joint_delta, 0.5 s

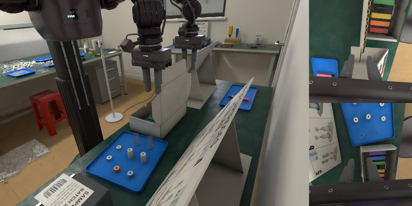R joints 104 3 -129 55 -65 33 -132, 622 -88 1024, 0 0 -100, -99 -10 0, 26. L joints 108 21 -126 71 -67 25 -125, 596 182 1025, 0 0 -100, -99 -10 0, 26. Torso joints 823. Base. Camera 954 -471 1232, -58 67 -46, 78 63 -6

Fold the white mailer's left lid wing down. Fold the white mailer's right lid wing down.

R500504500504501498501500 L500500501502500499503500 B500500500
